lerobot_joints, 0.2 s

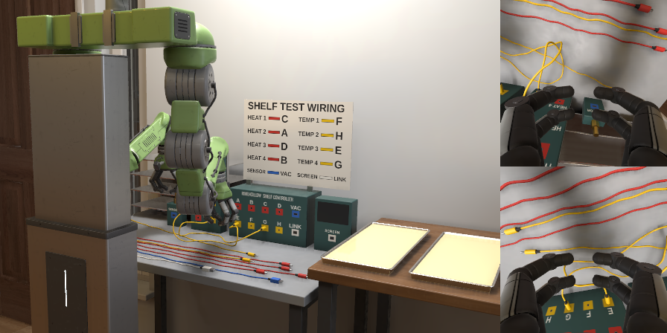R joints -22 -11 31 95 120 143 68, 432 -73 888, 10 -2 -99, 23 97 0, 24, tips 18 -20 131, 18 20 131, -18 20 131, -18 -20 131. L joints -2 -14 58 75 119 148 41, 493 185 958, 11 1 -99, -17 99 0, 25, tips 18 20 130, 18 -20 131, -18 -20 131, -18 20 131. Torso joints 765. Base. Camera -1123 -1035 1351, 87 47 -14, 48 -88 1
{"right_j1.pos": -21.8, "right_j2.pos": -11.1, "right_j3.pos": 31.3, "right_j4.pos": 95.1, "right_j5.pos": 120.3, "right_j6.pos": 142.8, "right_j7.pos": 67.8, "right_grip.pos": 19, "right_thumb_x.pos": 18.5, "right_thumb_y.pos": -20.3, "right_thumb_z.pos": 130.8, "right_index_x.pos": 18.4, "right_index_y.pos": 20.0, "right_index_z.pos": 130.7, "right_middle_x.pos": -18.4, "right_middle_y.pos": 20.2, "right_middle_z.pos": 130.6, "right_ring_x.pos": -18.4, "right_ring_y.pos": -20.0, "right_ring_z.pos": 130.7, "left_j1.pos": -2.5, "left_j2.pos": -14.4, "left_j3.pos": 58.3, "left_j4.pos": 75.0, "left_j5.pos": 118.6, "left_j6.pos": 148.1, "left_j7.pos": 41.5, "left_grip.pos": 20, "left_thumb_x.pos": 18.4, "left_thumb_y.pos": 20.5, "left_thumb_z.pos": 130.5, "left_index_x.pos": 18.4, "left_index_y.pos": -20.5, "left_index_z.pos": 130.8, "left_middle_x.pos": -18.4, "left_middle_y.pos": -20.3, "left_middle_z.pos": 130.8, "left_ring_x.pos": -18.4, "left_ring_y.pos": 20.2, "left_ring_z.pos": 130.6, "t1.pos": 765.5, "forward.pos": 0.0, "left.pos": 0.0, "turn_left.pos": 0.0}

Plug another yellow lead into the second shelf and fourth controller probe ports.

{"right_j1.pos": -20.5, "right_j2.pos": -10.3, "right_j3.pos": 30.2, "right_j4.pos": 95.3, "right_j5.pos": 117.8, "right_j6.pos": 145.8, "right_j7.pos": 78.1, "right_grip.pos": 20, "right_thumb_x.pos": 18.3, "right_thumb_y.pos": -20.1, "right_thumb_z.pos": 131.1, "right_index_x.pos": 18.4, "right_index_y.pos": 20.1, "right_index_z.pos": 130.9, "right_middle_x.pos": -18.4, "right_middle_y.pos": 20.5, "right_middle_z.pos": 130.6, "right_ring_x.pos": -18.4, "right_ring_y.pos": -20.3, "right_ring_z.pos": 130.6, "left_j1.pos": 0.5, "left_j2.pos": -14.2, "left_j3.pos": 58.8, "left_j4.pos": 74.4, "left_j5.pos": 114.7, "left_j6.pos": 151.5, "left_j7.pos": 47.2, "left_grip.pos": 21, "left_thumb_x.pos": 18.4, "left_thumb_y.pos": 20.7, "left_thumb_z.pos": 130.5, "left_index_x.pos": 18.4, "left_index_y.pos": -21.4, "left_index_z.pos": 130.7, "left_middle_x.pos": -18.4, "left_middle_y.pos": -20.6, "left_middle_z.pos": 130.7, "left_ring_x.pos": -18.4, "left_ring_y.pos": 20.8, "left_ring_z.pos": 130.6, "t1.pos": 765.5, "forward.pos": 0.1, "left.pos": 0.0, "turn_left.pos": 0.0}
